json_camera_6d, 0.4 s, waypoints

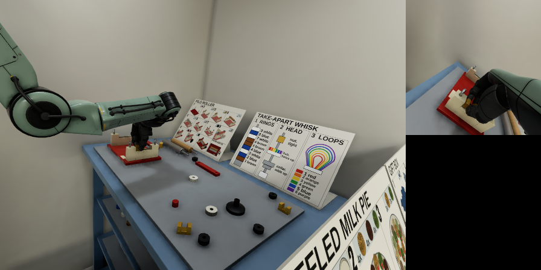R -263 42 840, -24 87 42, -61 -48 63, 9, tips 20 42 149, 31 70 149, 9 69 150, -13 52 67. Base. Camera 370, 13 -96 -25
{"arm": {"position": [-0.263, 0.042, 0.840], "rotation": [-0.752, 0.107, -0.651, -0.613, -0.476, 0.631], "gripper": 0.009, "thumb": [0.020, 0.042, 0.149], "index": [0.031, 0.070, 0.149], "middle": [0.009, 0.069, 0.150], "ring": [-0.013, 0.052, 0.067]}, "base": [0.000, 0.000, 0.000]}

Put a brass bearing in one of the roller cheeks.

{"arm": {"position": [-0.262, 0.044, 0.840], "rotation": [-0.751, 0.110, -0.651, -0.620, -0.456, 0.639], "gripper": 0.000, "thumb": [0.020, 0.060, 0.143], "index": [0.029, 0.063, 0.147], "middle": [0.007, 0.059, 0.146], "ring": [-0.013, 0.052, 0.067]}, "base": [0.000, 0.000, 0.000]}
